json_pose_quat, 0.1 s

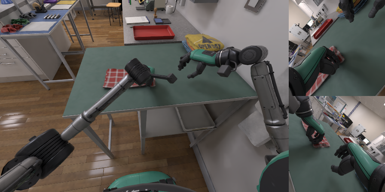R 499 -251 988, 27 19 -94, 77 54 33, 36, tips 15 21 124, 21 72 125, 4 72 125, -13 73 121, -28 75 109. L 510 -93 914, 13 -5 -99, -93 34 -14, 0, tips 16 -49 118, 21 -57 124, 4 -58 123, -13 -59 121, -28 -61 109. Base. Head -8 45. Camera 124 -12 1312, 62 -10 -78, -14 -99 1
{"right": {"position": [0.499, -0.251, 0.988], "rotation": [0.079, 0.454, 0.875, 0.149], "gripper": 0.036, "thumb": [0.015, 0.021, 0.124], "index": [0.021, 0.072, 0.125], "middle": [0.004, 0.072, 0.125], "ring": [-0.013, 0.073, 0.121], "little": [-0.028, 0.075, 0.109]}, "left": {"position": [0.510, -0.093, 0.914], "rotation": [0.039, -0.570, 0.819, -0.057], "gripper": 0.000, "thumb": [0.016, -0.049, 0.118], "index": [0.021, -0.057, 0.124], "middle": [0.004, -0.058, 0.123], "ring": [-0.013, -0.059, 0.121], "little": [-0.028, -0.061, 0.109]}, "base": [0.000, 0.000, 0.000], "head": [-0.140, 0.785]}

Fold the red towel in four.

{"right": {"position": [0.499, -0.250, 0.988], "middle": [0.004, 0.073, 0.125]}, "left": {"position": [0.511, -0.093, 0.913], "thumb": [0.018, -0.060, 0.114], "index": [0.021, -0.046, 0.120], "middle": [0.004, -0.054, 0.122], "ring": [-0.013, -0.056, 0.122], "little": [-0.028, -0.057, 0.109]}}
